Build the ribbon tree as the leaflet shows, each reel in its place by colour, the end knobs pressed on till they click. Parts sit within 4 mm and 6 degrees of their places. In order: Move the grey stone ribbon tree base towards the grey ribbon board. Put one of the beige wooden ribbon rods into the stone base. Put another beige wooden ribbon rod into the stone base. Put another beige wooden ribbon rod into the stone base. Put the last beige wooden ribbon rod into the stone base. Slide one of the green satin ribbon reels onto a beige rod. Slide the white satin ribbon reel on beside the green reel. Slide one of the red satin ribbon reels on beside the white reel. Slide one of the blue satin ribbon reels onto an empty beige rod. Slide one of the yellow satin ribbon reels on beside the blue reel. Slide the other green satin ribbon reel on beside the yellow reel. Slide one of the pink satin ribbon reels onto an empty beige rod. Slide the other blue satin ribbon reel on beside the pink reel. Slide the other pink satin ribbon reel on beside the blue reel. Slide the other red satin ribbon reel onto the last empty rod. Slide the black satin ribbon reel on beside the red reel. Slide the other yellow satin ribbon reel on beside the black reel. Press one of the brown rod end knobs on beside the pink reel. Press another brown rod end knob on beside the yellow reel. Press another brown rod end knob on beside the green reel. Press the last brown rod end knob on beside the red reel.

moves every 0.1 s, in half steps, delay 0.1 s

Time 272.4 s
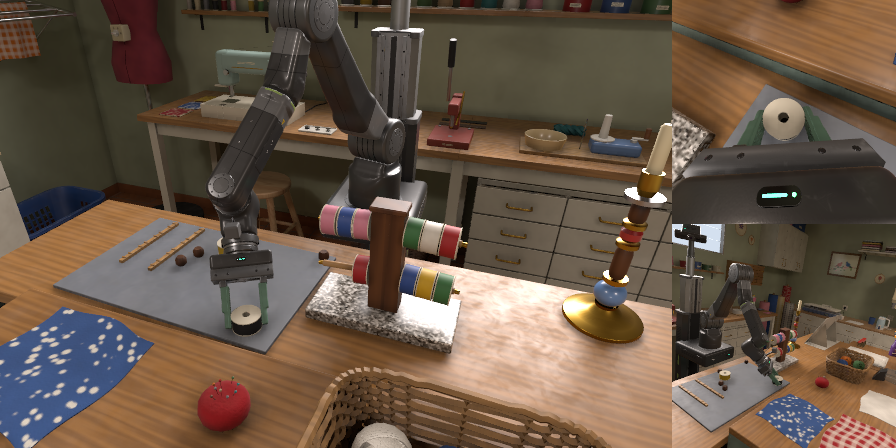C528 R460635410514571430402500481052e484513487

R502498501500500500490
R501498503500500500490
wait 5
R500484500
R502470501
R506462507
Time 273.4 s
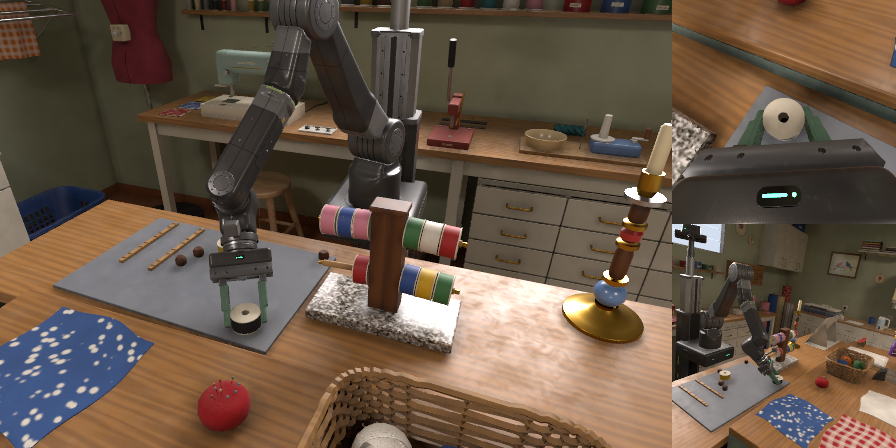C528 R459633410514571431402500481052e485512488

R510462513500502496500
R513464519498504484500
R518470528498508471500
R521472531497510457500
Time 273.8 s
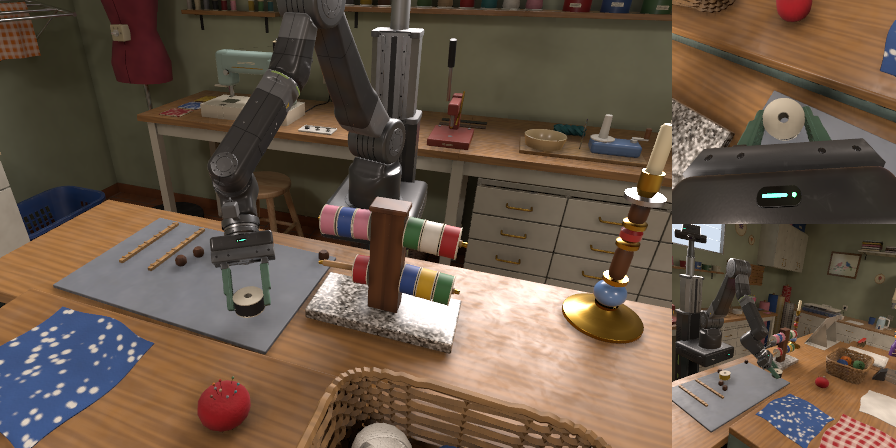C528 R462626413518569430402508483052e488507492

R523472532496512450500
R522468534496512446500
R523466537496514446500
R523466537496514446500
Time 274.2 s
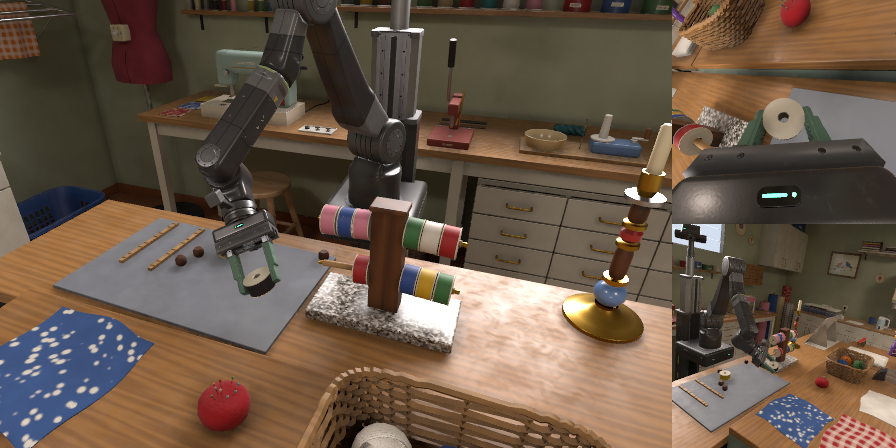C528 R466620420534557426410543492052e484506498

R524466535498514446500
R526468536498514445500
R528470536498514445500
R529474539500514445500
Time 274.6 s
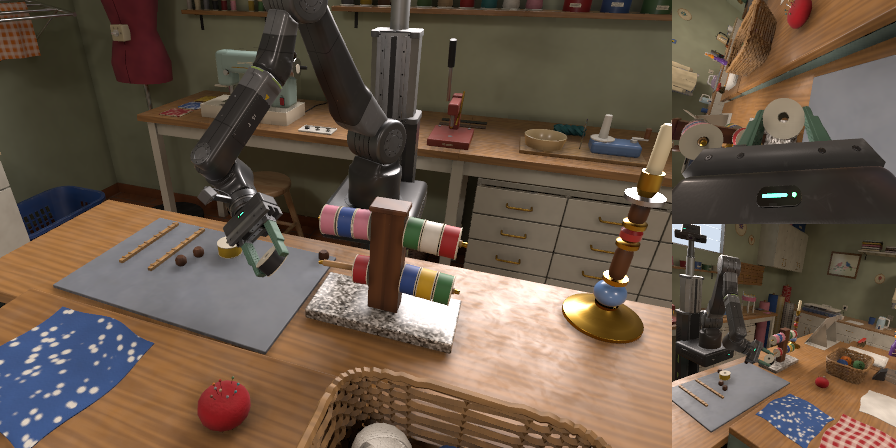C528 R471613427545539420434575500052e479506502

R529476537502514446500
R533478534504514447500
R536482533504514447500
R536488531505514450500
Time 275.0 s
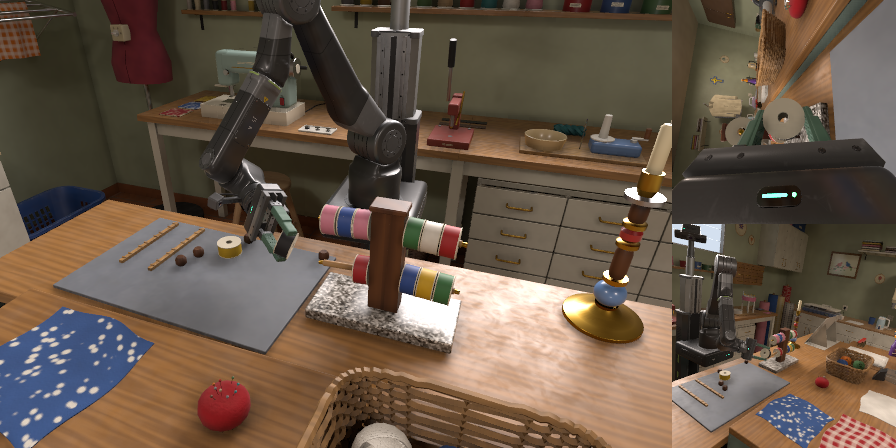C528 R477608435549522415470595507052e476507505

R533492528505514454500
R532494525506510461500
R530496520507506470500
R524500515504504480500
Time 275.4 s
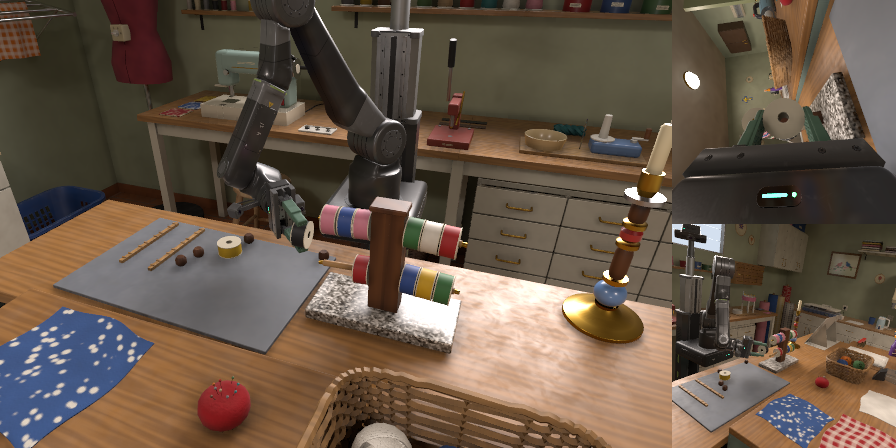C528 R484607441546510412502599513052e473508506

R517502510502502490500
R513500506502500496500
R507500503
R504500502
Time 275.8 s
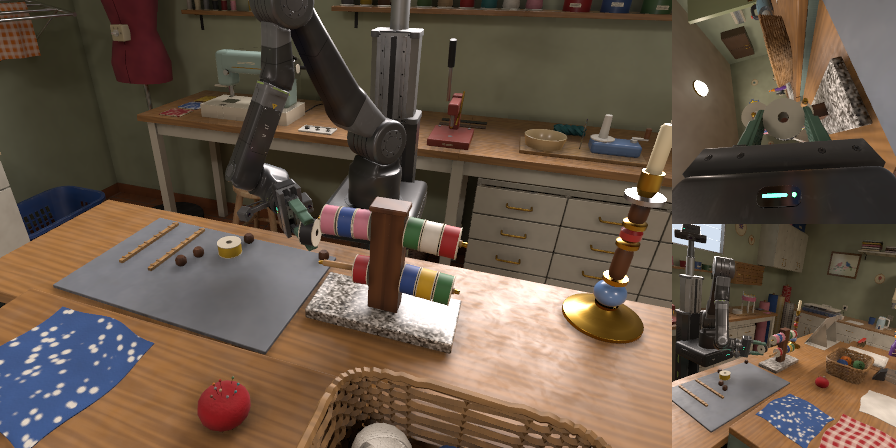C528 R488607442545509411510598515052e472509505

hold
hold
R501510494
R498522484
R496534474500502500500
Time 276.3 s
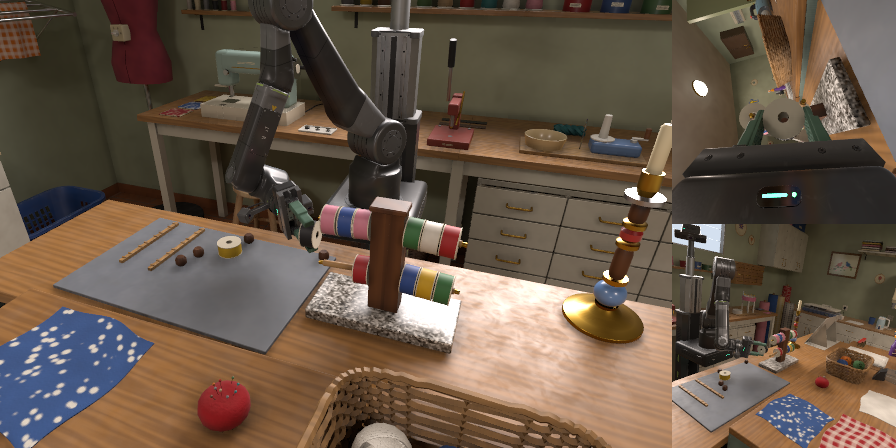C528 R487609441545509411509598515052e472509505

R496542470
R501538472500502500500
R508528477
R515514485
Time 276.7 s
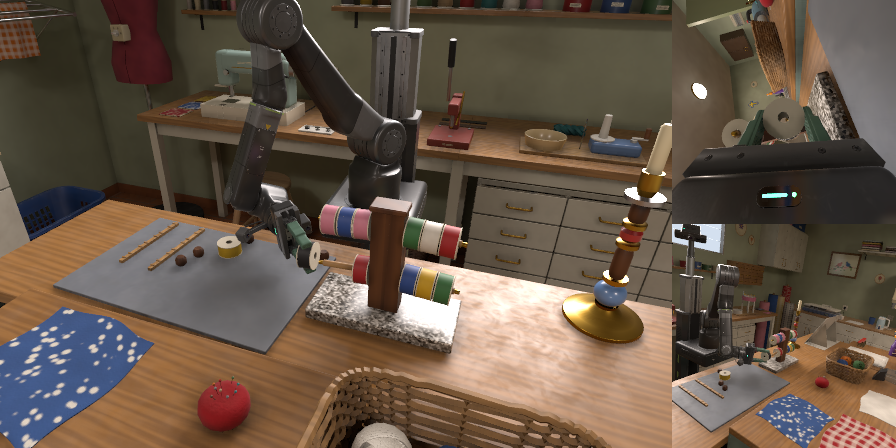C528 R487617435544509411510598515052e467517497

R519504491
R522498495
R519496496
R519496496
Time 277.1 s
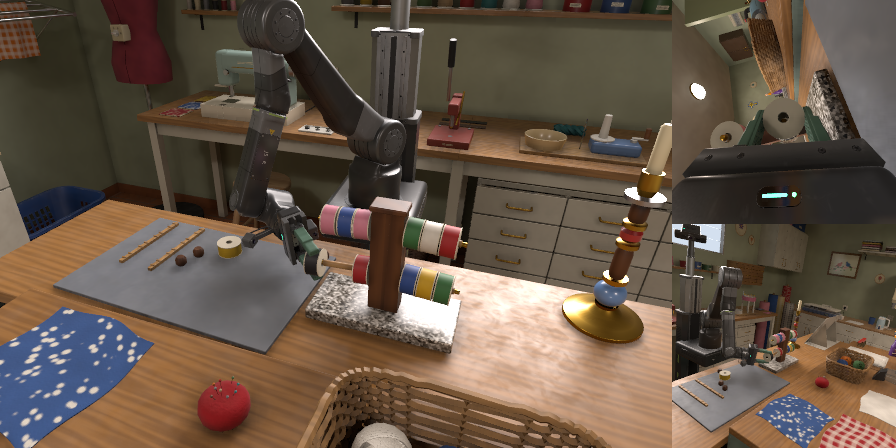C528 R490618433544509411510598515052e468519494

R522498495
R533498490
R541496487
R548496486
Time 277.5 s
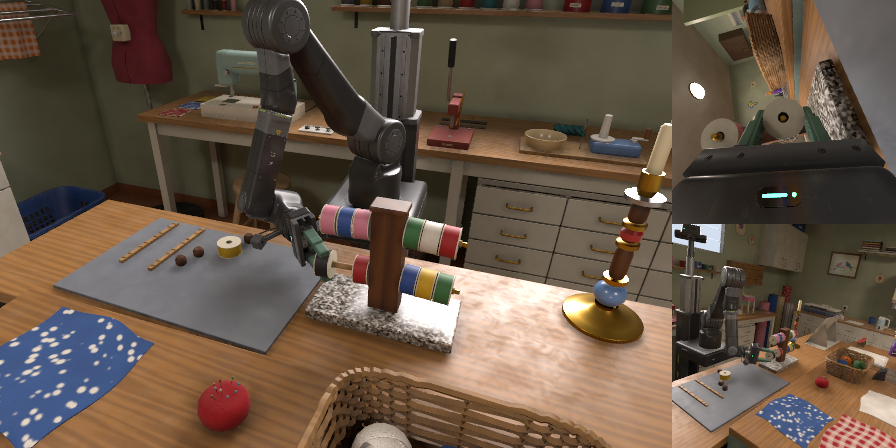C528 R496618431544509411510598515052e471518491

R548496486
R537496490
R522496495
R512498499
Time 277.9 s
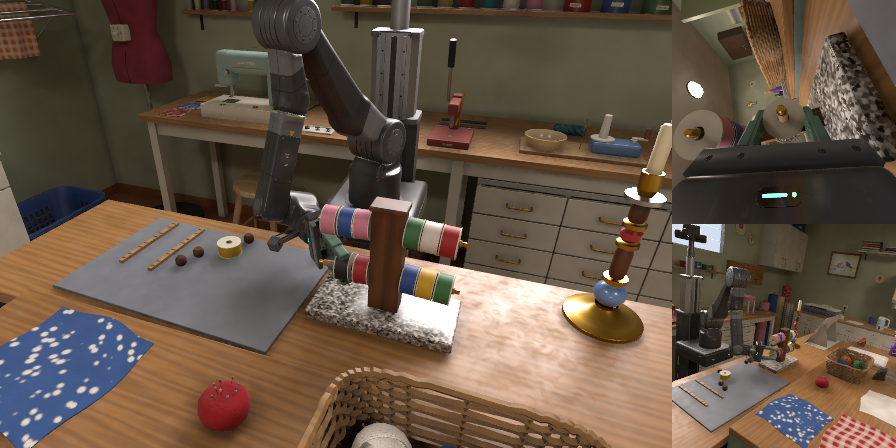C528 R504617428544509411510598515052e476518487

R506498501500500500511
hold
R502498501
hold
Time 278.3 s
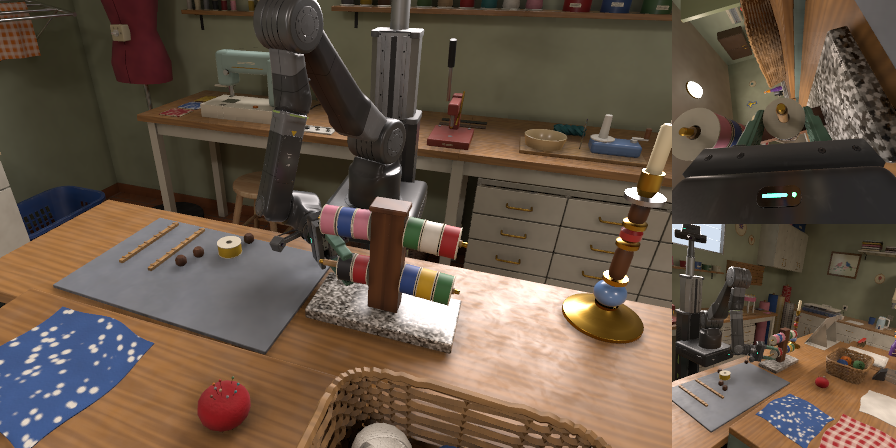C528 R505617427544509411510598515063e477517486

hold
hold
hold
R489500506
R475500513
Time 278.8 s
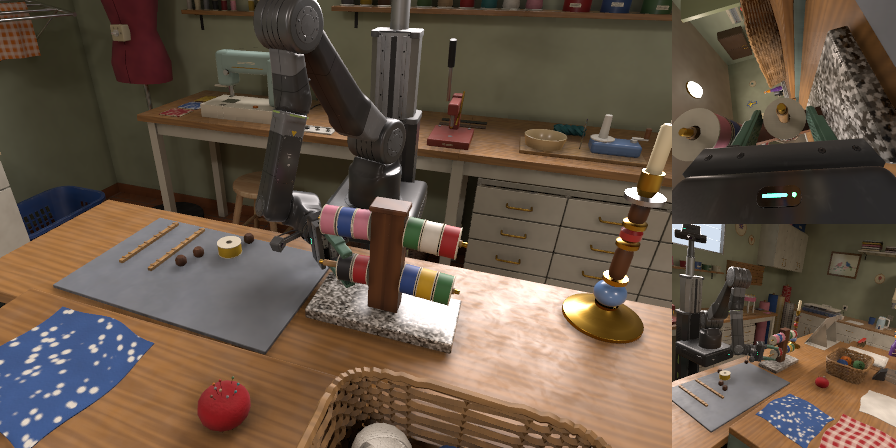C528 R505617427544509411510598515063e477517486

R459500519
R450500524501500503500
R445500535504500515500
R446500544507498529500
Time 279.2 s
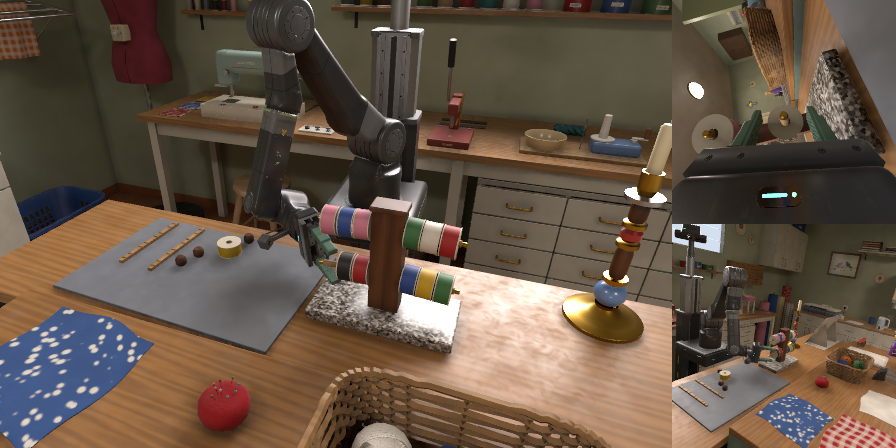C528 R497617431544509411509598515063e472517491

R446500548510496542500
R446502548513496550500
R446502548513496554500
R448502549513496554500
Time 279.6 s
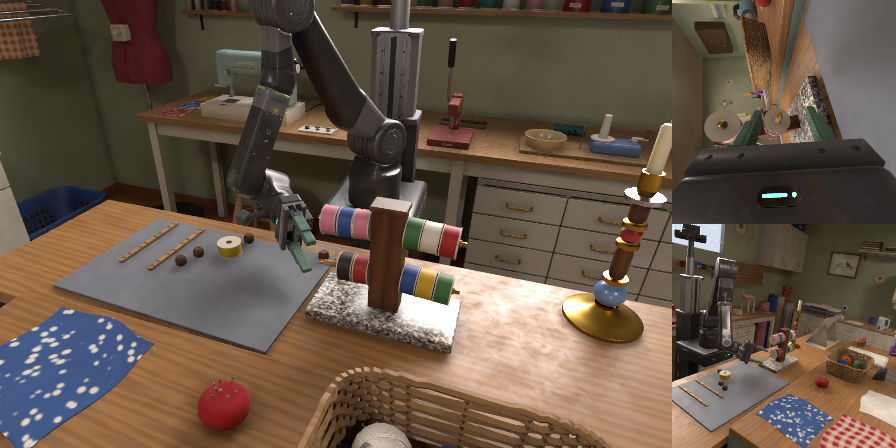C528 R485618441541528413482596522063e474509504

R446502548513496554500
R444502547513496554500
R442502546516494553500
R440502546516496553500
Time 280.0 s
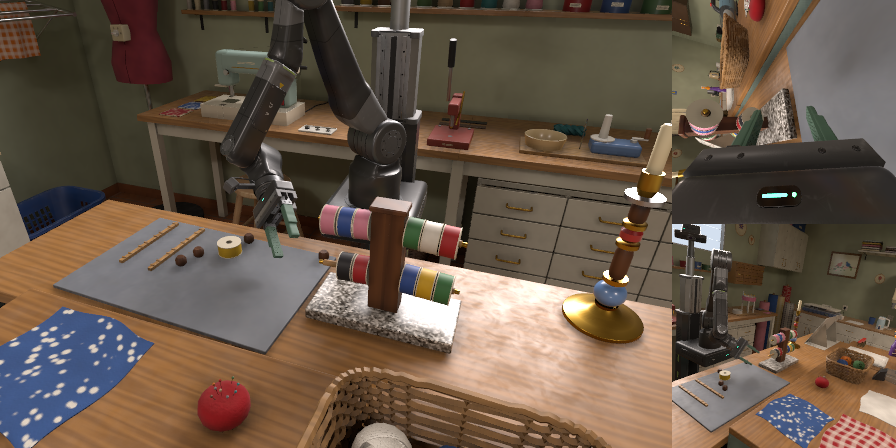C528 R474618450530547417450582528063e481500515

R439504543513496554500
R439504543513496554500
R436506541515496555500
R436508540515496555500
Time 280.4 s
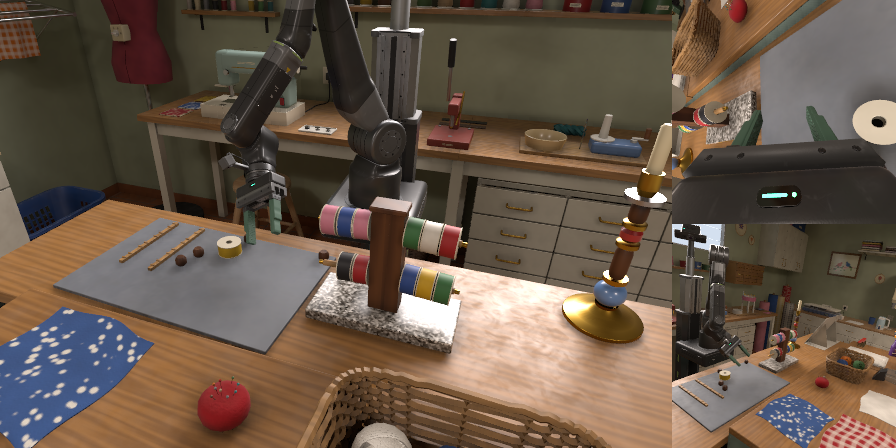C528 R459619461508565424419549533063e488494522

R438510536512496551500
R442512531513496545500
R448512527511498535500
R457510523506498525500
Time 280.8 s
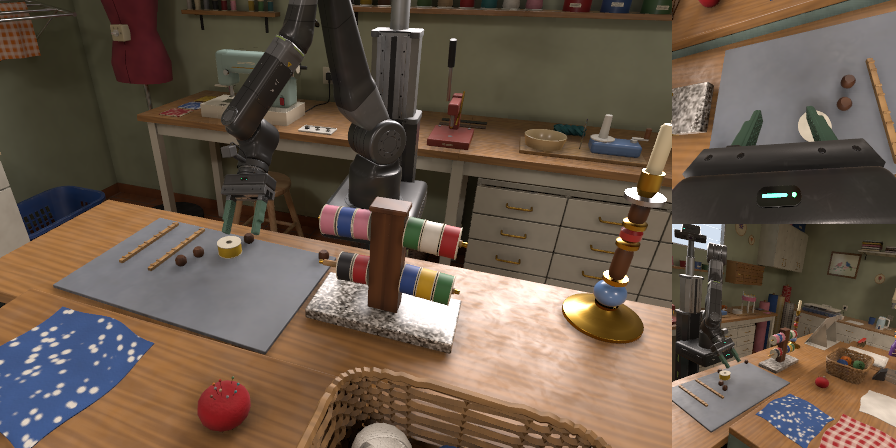C528 R446621469485571431406513533063e489493525

R469508517502500514500
R483506510
R493504506
hold
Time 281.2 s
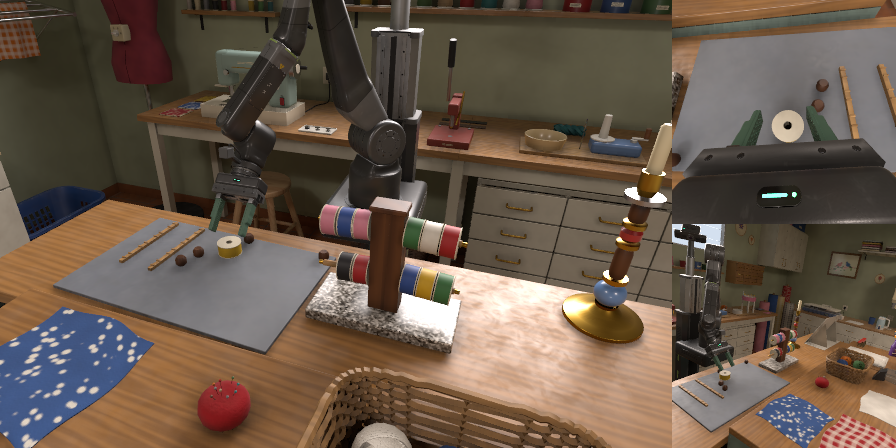C528 R438623472477570433406500533063e486495526

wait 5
R503500499
hold
hold
hold
R501512498
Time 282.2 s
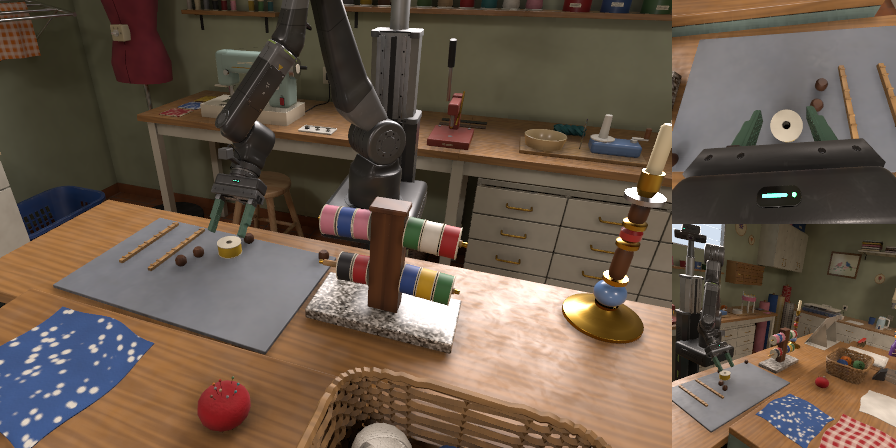C528 R438624472477570433406501533063e485495526

R501526498
R500540500
R502546501
R502538501
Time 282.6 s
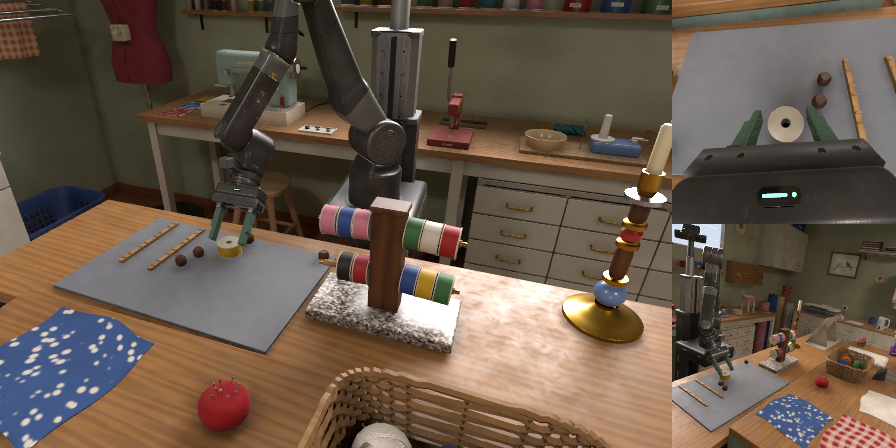C528 R438630472477571433406501533063e479498524

R502524501
hold
R502502501
hold
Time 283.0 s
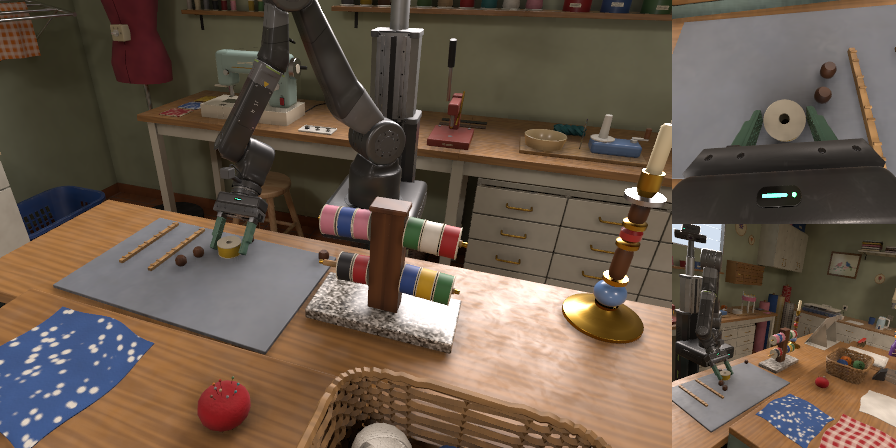C528 R438635472477570433406501533063e473502522

R502498501502500501460
R502500501502500501460
R503500499499500502460
hold
R502498501500500500460
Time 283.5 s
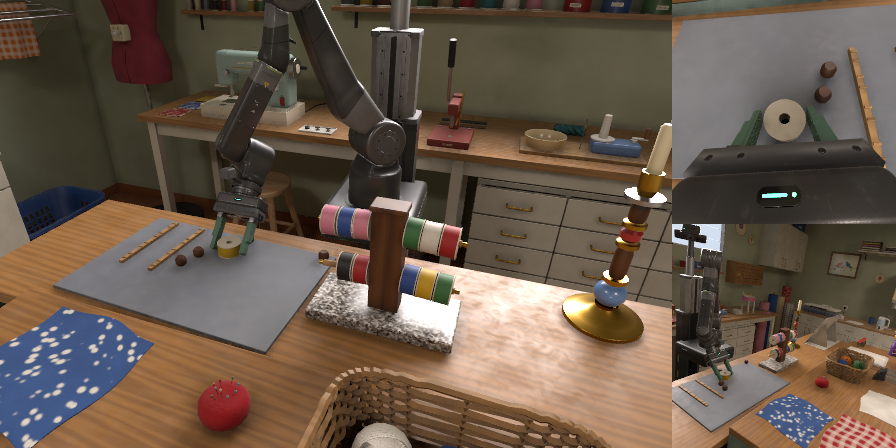C528 R438635472477571433406500533062e473502522

R502498501500500500490
R502498501500500500490
R502500501500500500490
hold
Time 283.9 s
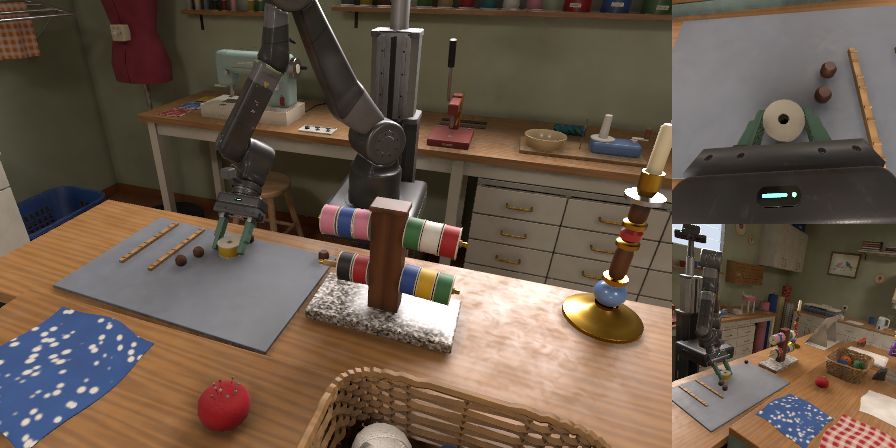C528 R438635472477571433406500533052e473502522

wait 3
R502484501
R503472499
R508466497
R512470492499500497500
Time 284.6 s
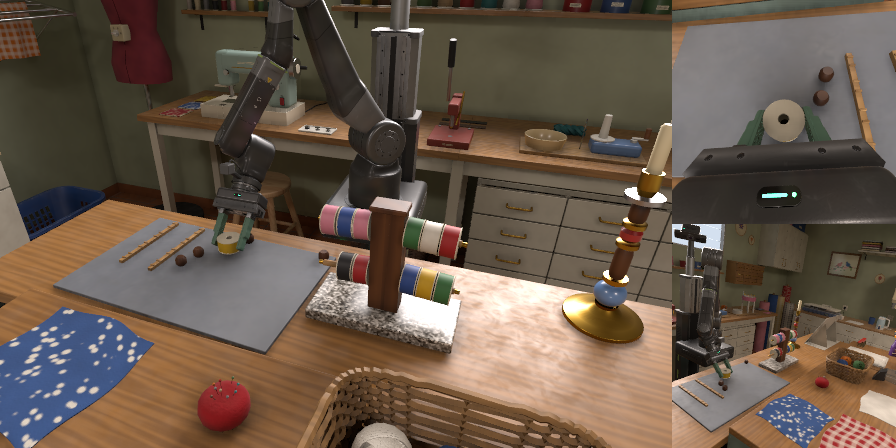C528 R438632472477571433406500533052e476500523

R525480483497500488500
R536488472495502478500
R547492468491502465500
R552492466489504456500
